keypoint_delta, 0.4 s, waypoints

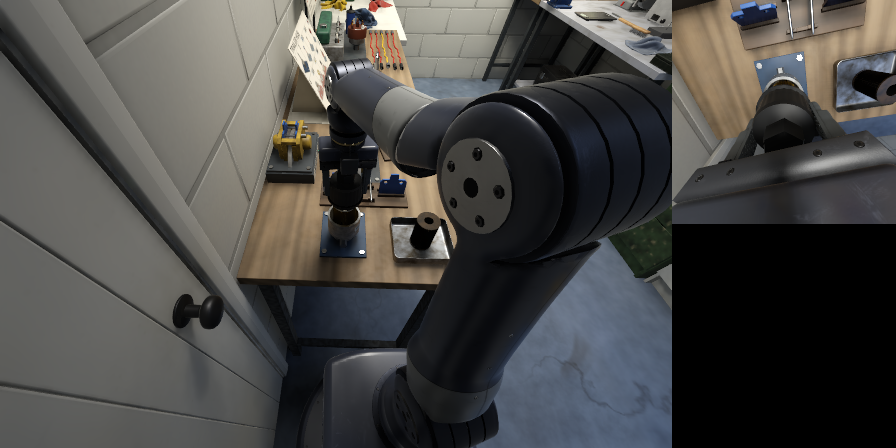R 22 423 438, -1 100 0, 100 1 8, 71. Base. Camera 597, 0 78 62, 100 0 0

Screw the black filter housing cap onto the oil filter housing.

R499533500511500501492499499 B500500500
